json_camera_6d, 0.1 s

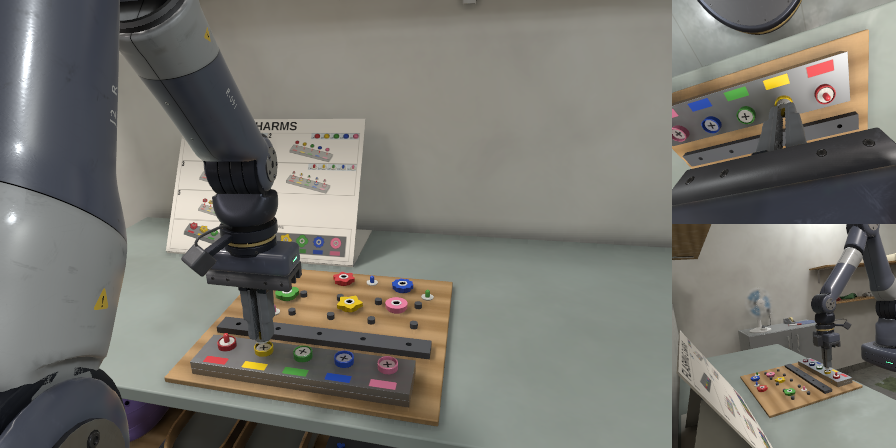R -99 139 632, 5 93 36, -96 -5 26, 7. Base. Camera 417, -5 -93 -36
{"arm": {"position": [-0.099, 0.139, 0.632], "rotation": [-0.265, 0.356, -0.896, -0.963, -0.053, 0.264], "gripper": 0.007}, "base": [0.000, 0.000, 0.000]}

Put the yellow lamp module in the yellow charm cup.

{"arm": {"position": [-0.099, 0.143, 0.634], "rotation": [-0.265, 0.355, -0.897, -0.963, -0.053, 0.263], "gripper": 0.007}, "base": [0.000, 0.000, 0.000]}
